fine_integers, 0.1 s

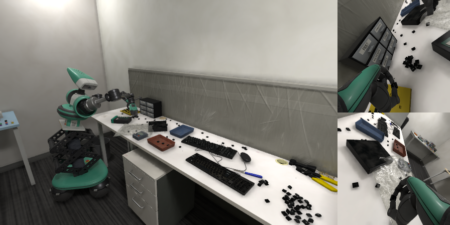R 534 -289 81, 0 1 -100, -22 -98 -1, 4, tips 18 33 106, 18 59 107, 6 45 64, -10 42 58, -22 41 52. L 625 5 54, 0 0 -100, -71 71 0, 3, tips 17 -33 106, 18 -59 108, 6 -44 65, -10 -41 58, -22 -41 53. Base. Camera -191 -1835 702, 56 76 -33, 80 -60 -1
53445,-28873,8088,-31165,3473,-54,356,1798,3328,10621,1827,5898,10733,649,4470,6415,-1013,4205,5764,-2152,4115,5235,62479,513,5428,11987,-29030,57,314,1742,-3344,10624,1820,-5890,10783,640,-4427,6523,-1013,-4106,5788,-2158,-4101,5254,0,0,0

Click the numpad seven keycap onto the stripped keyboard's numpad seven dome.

53450,-28888,8099,-31160,3473,-65,0,1845,3743,10418,1930,5476,10557,648,4461,6466,-1024,4230,5756,-2083,4063,5276,59665,-760,6880,6609,-30606,60,0,1775,-3718,10474,1864,-5495,10583,640,-4432,6528,-1005,-4264,5722,-2114,-4102,5264,9,-6,-1
